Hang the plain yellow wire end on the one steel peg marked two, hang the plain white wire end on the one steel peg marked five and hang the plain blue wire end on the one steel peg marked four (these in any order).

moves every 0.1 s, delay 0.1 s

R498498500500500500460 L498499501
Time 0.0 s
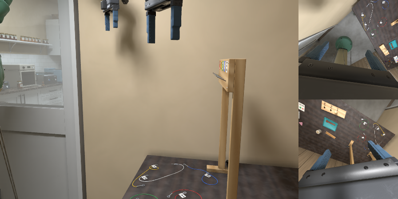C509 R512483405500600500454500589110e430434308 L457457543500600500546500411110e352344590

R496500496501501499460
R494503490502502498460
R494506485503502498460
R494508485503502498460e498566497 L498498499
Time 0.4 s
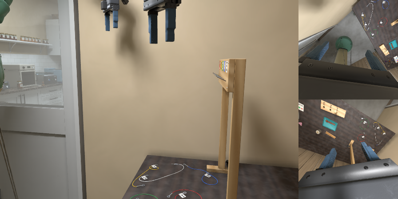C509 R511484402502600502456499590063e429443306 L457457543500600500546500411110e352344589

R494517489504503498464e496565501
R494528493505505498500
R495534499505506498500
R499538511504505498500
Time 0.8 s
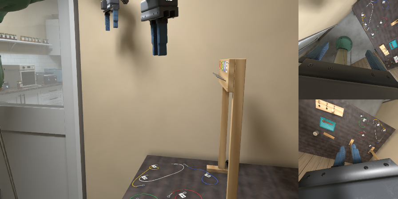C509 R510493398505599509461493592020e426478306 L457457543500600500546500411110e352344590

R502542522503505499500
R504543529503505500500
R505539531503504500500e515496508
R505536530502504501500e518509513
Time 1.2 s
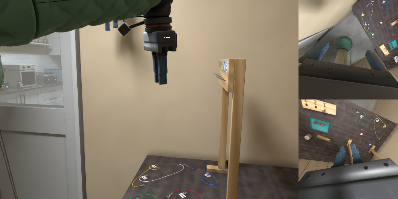C509 R511512408507599514468489594020e426486308 L457457543500600500546500411110e352344590

R505531528502503501500
R505531531502503501500e520537525
R506532534501503501500e521542530
R506533538501503501500e521546535
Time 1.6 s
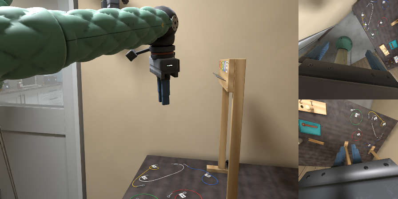C509 R514527420505599515473486595020e432493314 L457457543500600500546500411110e352344589

R506534540501503501500
R507535540501503501500
R508534540500503501500
R507532539500503501500
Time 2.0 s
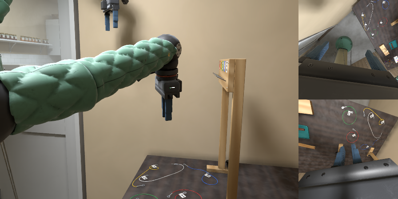C509 R518542438503599516478485596020e440511328 L457457543500600500546500411110e352344589

R507532539500503502500
R507531539500503502500
R507532541500502501500
R507531541499502501500
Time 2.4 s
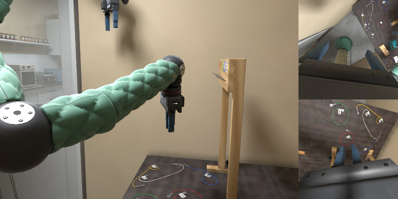C509 R522557454501599516482485597020e446525345 L457457543500600500546500411110e352344589

R508531541499503501500
R508530540499503501500
R508530541499503501500
R507530542499503501500
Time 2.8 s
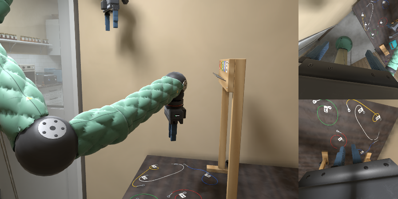C509 R526571472499599514486486598020e450536362 L457457543500600500546500411110e352344589

R507529541499503501500
R507529541499503501500
R508528541498503500500
R507529541498503500500
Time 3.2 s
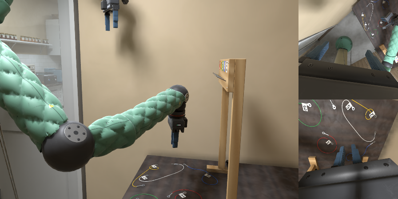C509 R530585490497599512491488599020e454543381 L457457543500600500546500411110e352344589

R507528541498503500500
R507528542498504500500
R508527543498504500500
R507528543497504500500
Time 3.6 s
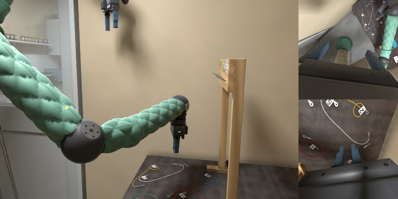C509 R534598508496600509496491600020e456547401 L457457543500600500546500411110e352344589

R507527542497504499500
R506524539496504498500e501500559
R505521536496505498500
R503516529497504498500
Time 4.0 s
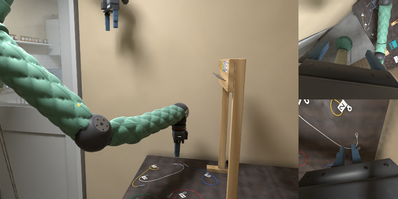C509 R537610526497600504502496600020e457548424 L457457543500600500546500411110e352343589

R502510521497504497500
R500506511
R500501504499501498500
hold
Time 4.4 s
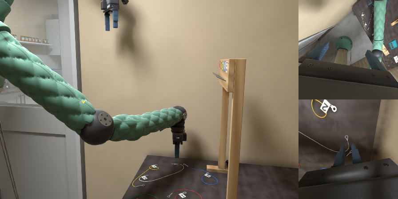C509 R538615534500600500507500600020e457547436 L457457543500600500546500411110e352343588

hold
hold
hold
R498498500
R498497500
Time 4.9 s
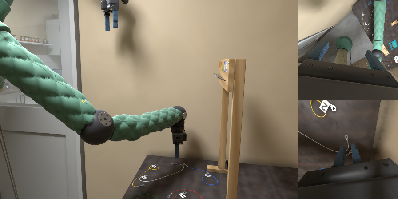C509 R538615534500600500507500600020e457547436 L457457543500600500546500411110e352343589

R498496499
hold
hold
hold
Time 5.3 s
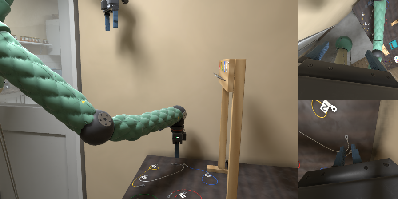C509 R538614534500600500507500600020e457547436 L457457543500600500546500411110e352343589

R500510500
R500521500
R499522499500499501500
R499516499
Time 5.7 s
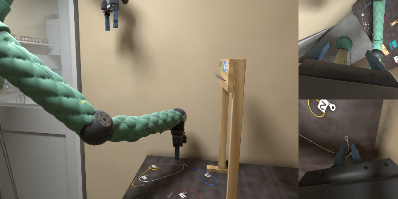C509 R538619534500600500507500600020e456548438 L457457543500600500546500411110e352343589

R499511499
R498508500
hold
hold
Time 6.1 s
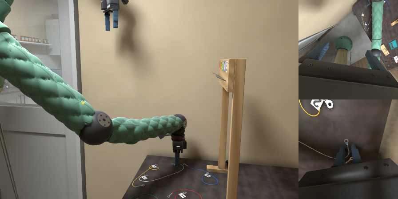C509 R538626534499600500506500600020e455549439 L457457543500600500546500411110e352343589

hold
R499500500500500500480
hold
hold
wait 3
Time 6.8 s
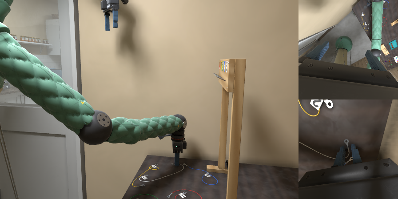C509 R538626534500600500506500600020e455549440 L457457543500600500546500411110e352344589

hold
hold
hold
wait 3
R499487500500495498500
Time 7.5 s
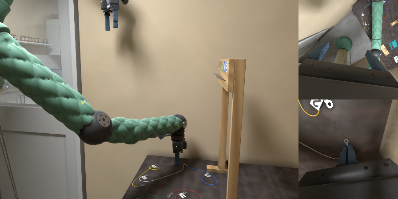C509 R538626534500600500506500600003e455549440 L457457543500600500546500411110e352344589

R500472499499489496500
R501457497498483494500
R500450495497480493500e517484485
R500445492495476492500
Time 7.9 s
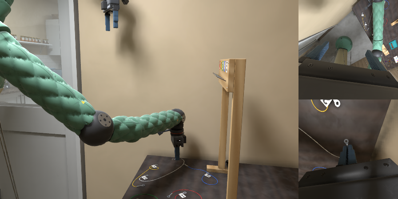C509 R539618534504600499495501600003e457547434 L457457543500600500546500411110e352344589

R501445489494474492500
R501447484493473492500
R501449481491472491500
R500451476489470491500
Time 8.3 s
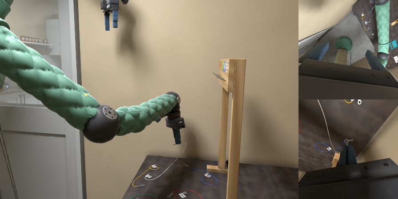C509 R539593529519598495456513589003e465540421 L457457543500600500546500411110e352343589

R500453472488470491500
R500453467486470491500e518468464
R499457465485470492500e517466464
R499459461483470492500
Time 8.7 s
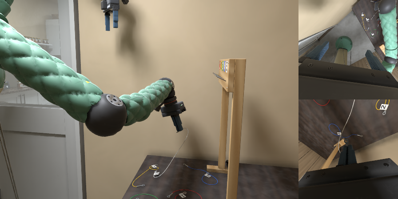C509 R540574517536593491426534558003e472528405 L457457543500600500546500411110e352344589

R498462460482471492500
R499463458480471492500
R499464457478472493500
R498465458478474494500
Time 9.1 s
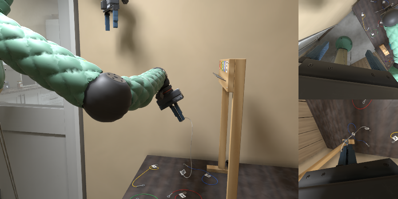C509 R540557499552584487416554509003e476513385 L457457543500600500546500411110e352344589

R498465458477474493500
R498465458476475493500
R498465458475477494500
R498464458474478494500e494466467
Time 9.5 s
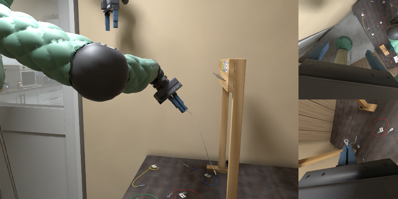C509 R539543481567573483429556458003e475497367 L457457543500600500546500411110e352344589

R497463457472478494500e492465468
R497464458471480495500
R498464458470481495500
R503465460472483495500
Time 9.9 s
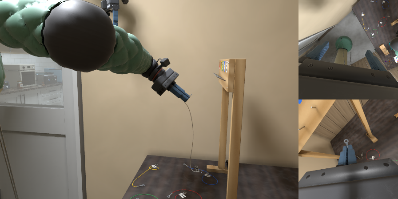C509 R539528462578559480453535419003e471482350 L457457543500600500546500411110e352344589

R508467464475486496500
R515472471481490497500
R521477478487494498500
R520484487493497498500
